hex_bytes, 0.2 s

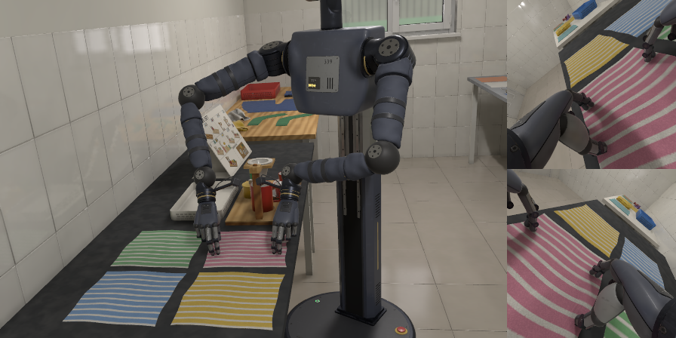R -176 692 1395, 9 100 -2, -4 -2 -100, 84, tips 15 -3 124, 23 95 125, 6 97 125, -10 41 66, -21 40 59. L 25 691 1367, -9 100 1, 25 1 97, 75, tips 15 -3 125, 23 -92 126, 6 -92 125, -10 -41 64, -21 -39 58. Base. Camera 706, -3 31 95, 100 8 0

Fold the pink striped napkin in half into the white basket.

80080080080080080020E8008008008008008008017FA80D8017F180E8008008008008008008008008004B87FF8287FA8008008008007EE8008008007EA7FE7F17EC800800800
